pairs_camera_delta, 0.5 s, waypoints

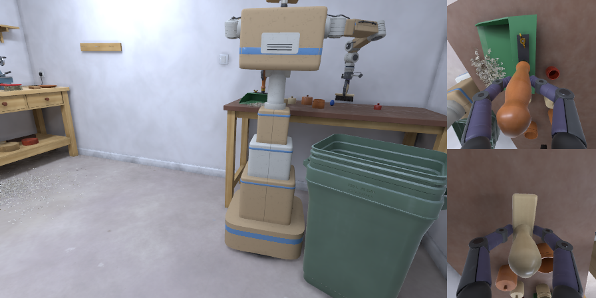R 844 -383 1685, -2 95 32, -58 25 -78, 29, tips 0 -21 145, 0 25 146. L 313 -543 1869, -6 96 26, 55 -18 82, 25, tips 0 20 145, 0 -22 147. Base. Camera 1116, 2 -95 -32

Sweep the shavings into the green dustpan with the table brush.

R: position x=-85 y=-63 z=+16 rotation rx=-0.7 ry=+24.5 rz=+8.6 grip=-15 thumb thumb_x=+0 thumb_y=+27 thumb_z=-12 index index_x=+0 index_y=-42 index_z=-22 | L: position x=+8 y=-16 z=+6 rotation rx=-2.5 ry=-0.9 rz=+1.6 grip=-15 thumb thumb_x=+0 thumb_y=-26 thumb_z=-12 index index_x=+0 index_y=+42 index_z=-24 | base forward=+0 left=+0 turn_left=+0.0
